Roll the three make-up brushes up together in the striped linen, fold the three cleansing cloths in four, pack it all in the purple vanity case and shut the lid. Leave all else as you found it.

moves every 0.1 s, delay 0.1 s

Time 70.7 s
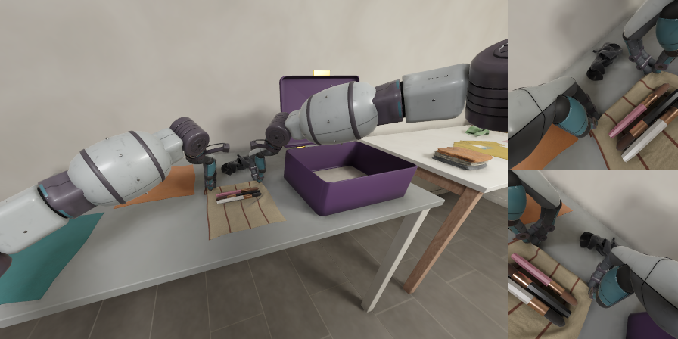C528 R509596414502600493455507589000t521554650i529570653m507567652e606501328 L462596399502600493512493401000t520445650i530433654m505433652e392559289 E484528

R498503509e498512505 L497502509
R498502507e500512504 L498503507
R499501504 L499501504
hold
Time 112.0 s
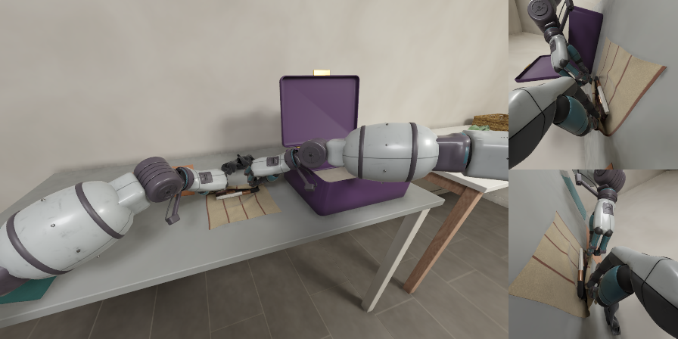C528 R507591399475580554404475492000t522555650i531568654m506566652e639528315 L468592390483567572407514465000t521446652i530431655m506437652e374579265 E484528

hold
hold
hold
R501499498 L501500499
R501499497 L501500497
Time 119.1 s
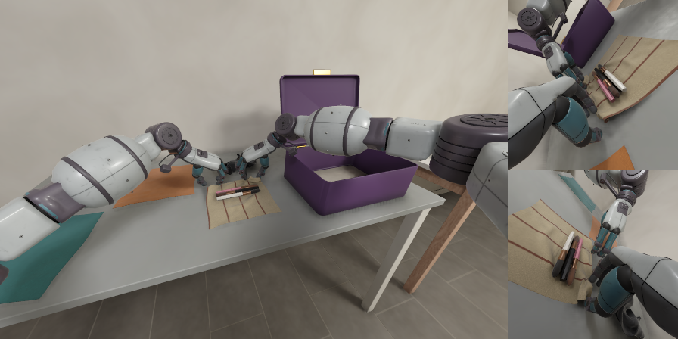C528 R502595419490596524401493487036t521530653i530586654m506586654e610530333 L461595406494594534404503473036t521470653i530414654m506414654e390565286 E484528

L500500501
hold
hold
R500495501 L501496500
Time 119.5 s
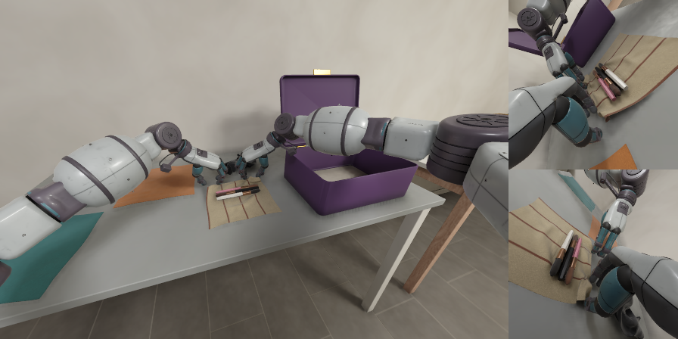C528 R501595420490596525401493487036t521530653i530586654m506586654e609530334 L461595407494594534404503473036t521470653i530414654m506414654e390564286 E484528

R500491500 L501492500
R500487499 L502489499
R501486497 L503489497
R501487496 L505491495
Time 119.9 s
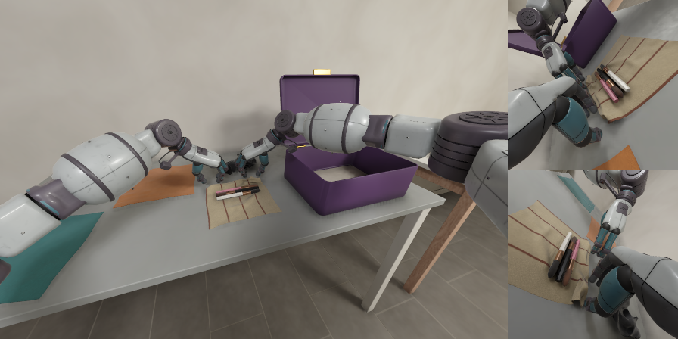C528 R501592420490596525401493487036t521530653i530586654m506586654e609529333 L461593407494594534404503473036t521470653i530414654m506414654e390563286 E484528

R501491493 L506494494e498494499
R502494489 L508497493
R502495485 L510497491
R503499485 L509500489
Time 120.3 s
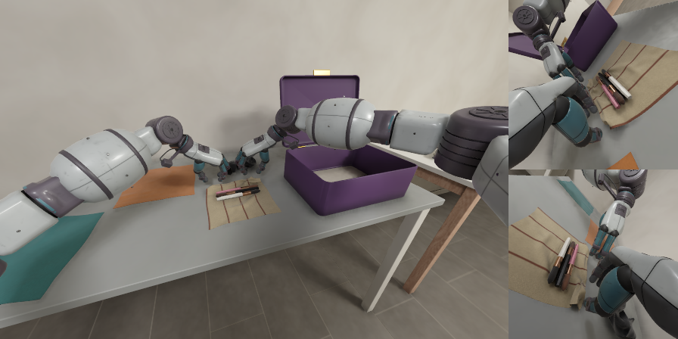C528 R502588417490596525401493487036t521530653i530586654m506586654e612527332 L464590405494594534404503473036t521470653i530414654m506414654e390562286 E484528

R502503488 L508501490
R501509490 L507505492
R501514493 L506509493
R502515496 L504510494
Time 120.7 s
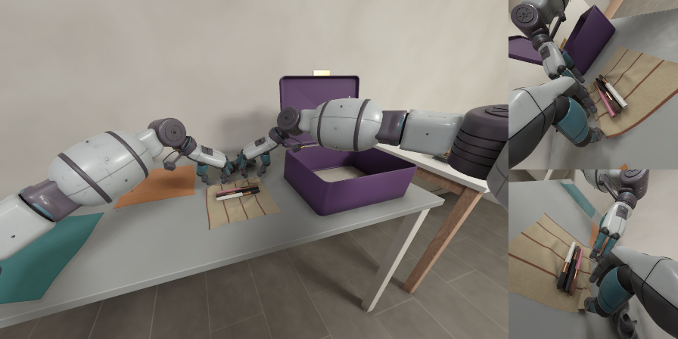C528 R503589412490596525401493487036t521530653i530586654m506586654e616526330 L468591401493594534404503473036t521470653i530414654m506414654e388563285 E484528

R501513498 L502510496
R500509499 L501508498
R500506499 L500506499
R500503500 L500503499
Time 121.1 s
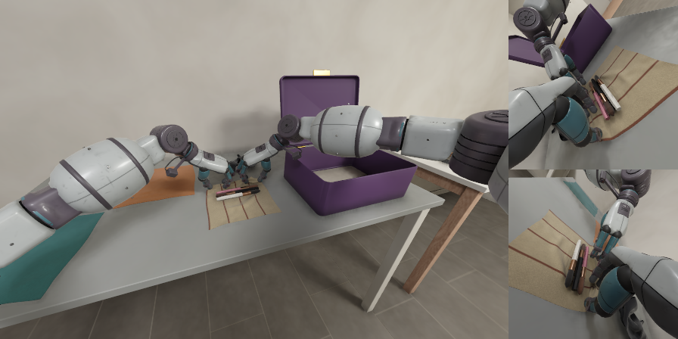C528 R503595410490596525401493487036t521530653i530586654m506586654e617528330 L469595399494594534404503473036t521470653i530414654m506414654e388566284 E484528

hold
R499500500
hold
hold
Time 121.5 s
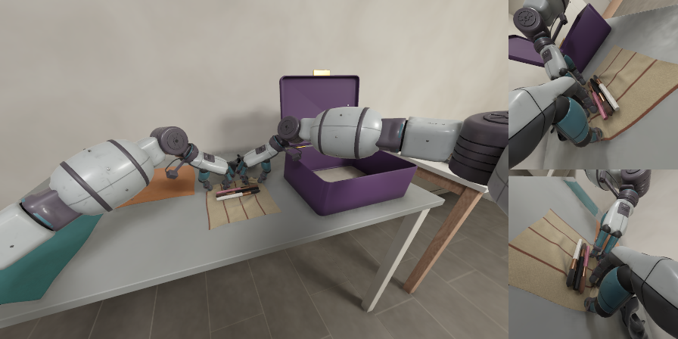C528 R503595410490596525401493487036t521530653i530586654m506586654e617528330 L469595398494594534404503473036t521470653i530414654m506414654e388566284 E484528

hold
R501500497 L501500497
R502500494 L502500494
R503500493 L502500493
R503499493 L502500493
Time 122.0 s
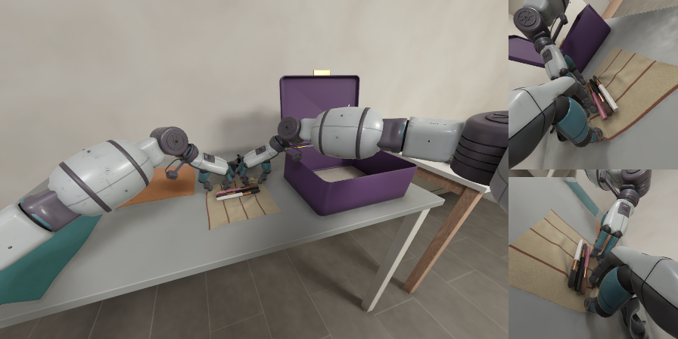C528 R504596409490596525401493487036t521530653i530586654m506586654e618528329 L469595397494594534404503473036t521470653i530414654m506414654e387566283 E484528

R503500493 L502500493
R502500493 L503500493e496497498
R502500493 L503500493
R503500492 L502500493
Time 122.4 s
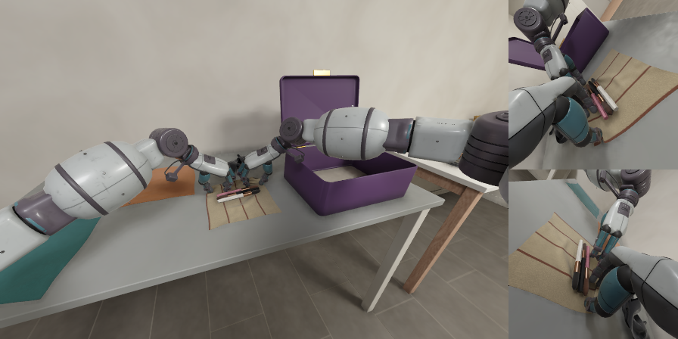C528 R505595406490596525401493487036t521530653i530586654m506586654e620528328 L470595394494594534404503473036t521470653i530414654m506414654e385566282 E484528

R503501493 L502500493
R503501493 L502500493
R502500493 L502500494
R502500494 L502500494
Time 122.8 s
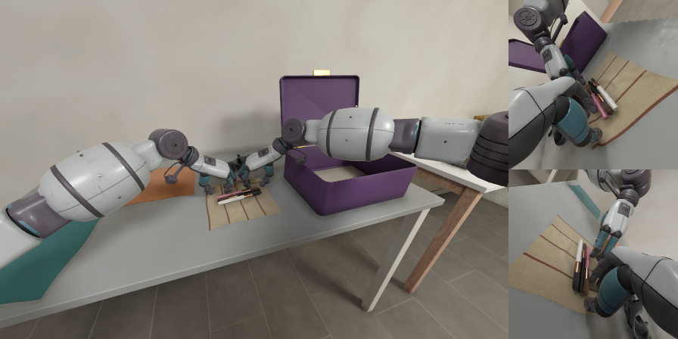C528 R506595403490596525401493487036t521530653i530586654m506586654e622527327 L471595391494594534404503473036t521470653i530414654m506414654e384566280 E484528

R501500496 L501500496
hold
Ri500500501
hold
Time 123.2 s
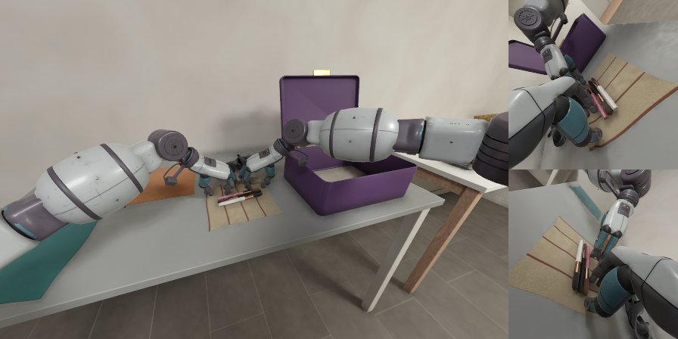C528 R506595401490596525401493487036t521530653i530586654m506586654e624527326 L472595390494594534404503473036t521470653i530414654m506414654e383566280 E484528

R500500500
hold
R501500497 L501500498
R502500494i500500499 L502501496
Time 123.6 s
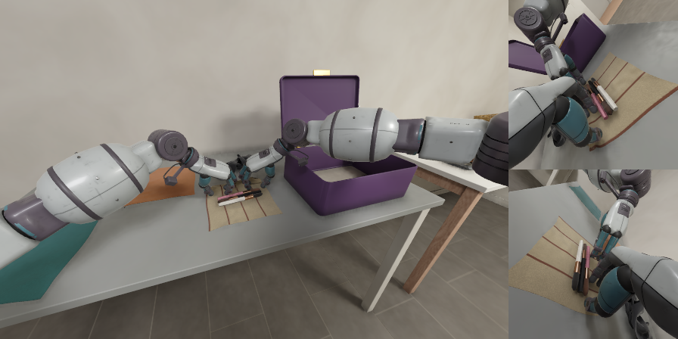C528 R506595401490596525401493487036t521530653i530586655m506586654e624527326 L472595390494594534404503473036t521470653i530414654m506414654e383566280 E484528

R503500492 L502501495
R503500492 L502500495
R503500492 L502500495
R503500493 L502500495
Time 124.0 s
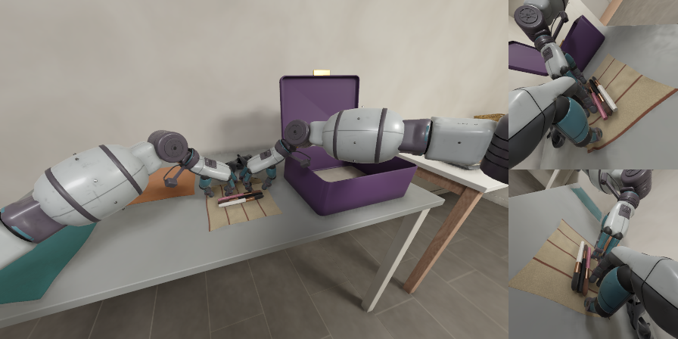C528 R507595398490596525401493487036t521530653i530586654m506586654e626526324 L473595388494594534404503473036t521470653i530414654m506414654e382567279 E484528

R503500493 L502500495
R502501493 L501500496
R501500496
L500501499
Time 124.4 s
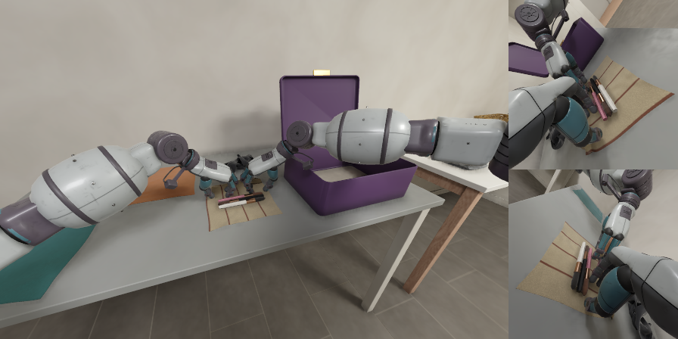C528 R508595395490596525401493487036t521530653i530586654m506586654e628526323 L473595386494594534404503473036t521470653i530414654m506414654e382567278 E484528

R500500500
hold
hold
R500501502 L499501503
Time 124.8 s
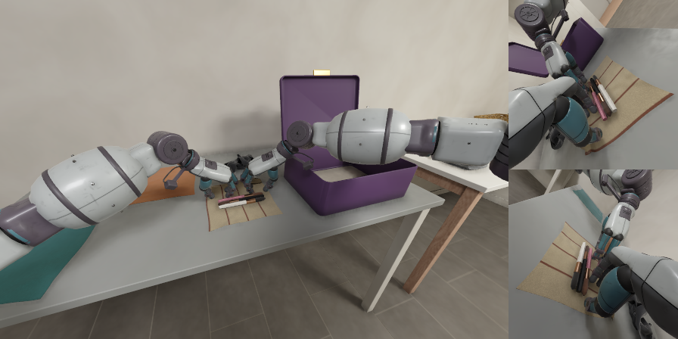C528 R509595395490596525401493487036t521530653i530586654m506586654e628526323 L473595386494594534404503473036t521470653i530414654m506414654e382567278 E484528

R499502504 L499502505
hold
R499501502
hold
